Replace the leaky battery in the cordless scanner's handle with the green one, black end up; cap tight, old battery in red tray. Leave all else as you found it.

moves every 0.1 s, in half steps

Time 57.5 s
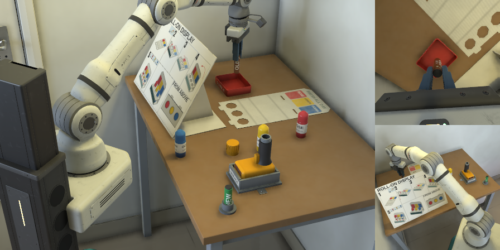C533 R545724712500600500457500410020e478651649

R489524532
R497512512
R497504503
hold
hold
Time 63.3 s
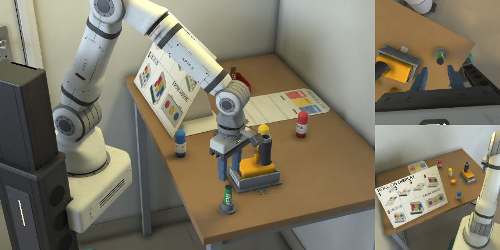C533 R526727543501600501431501427044e455618577

R495514486
hold
hold
hold
R502510501
R502524499500500500496
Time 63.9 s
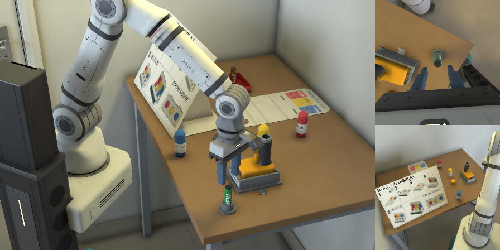C533 R525729542500600500431500428044e456619576

R503540497
R504546495
R501538496
R500522500
R500508500
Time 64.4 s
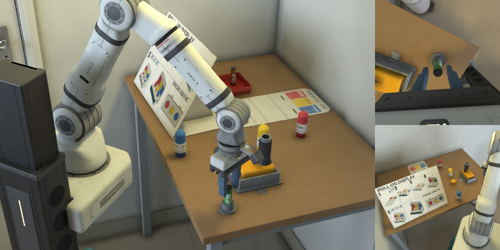C533 R526738541500600500431500428040e461622573

hold
hold
R500498500501500498460
hold
R500500500500500500500
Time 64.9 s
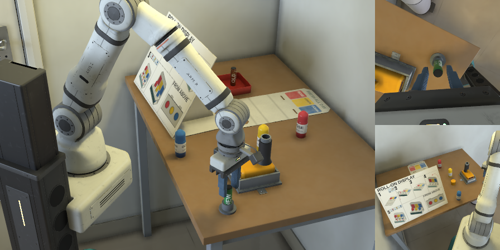C533 R526738541501600500431500428038e461622573

hold
hold
hold
hold
hold
R500490500
